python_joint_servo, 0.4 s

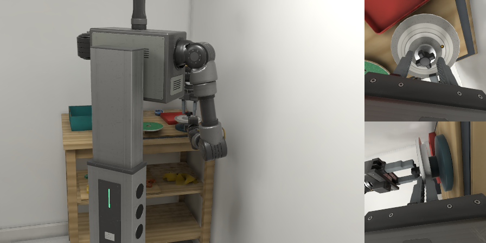R joints -1 14 -37 97 8 1 -80, 522 -54 66, 87 50 0, 0 0 -100, 6. L joints 92 -13 -126 54 -61 22 -18, 589 -14 102, 0 0 -100, 0 -100 0, 52. Torso joints 846. Base. Camera -1404 -827 651, 89 38 -27, 40 -91 4
right.servo_j([-0.017, 0.243, -0.653, 1.694, 0.147, 0.012, -1.388])
right.gripper.move(0.006)
left.servo_j([1.613, -0.235, -2.193, 0.943, -1.062, 0.392, -0.306])
left.gripper.move(0.052)
torso.move(0.846)
base.move(0.000, 0.000, 0.000)

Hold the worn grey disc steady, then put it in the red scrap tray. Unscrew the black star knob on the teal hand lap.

right.servo_j([-0.017, 0.247, -0.652, 1.708, 0.146, 0.002, -1.388])
right.gripper.move(0.000)
left.servo_j([1.631, -0.237, -2.215, 0.962, -1.041, 0.411, -1.194])
torso.move(0.842)
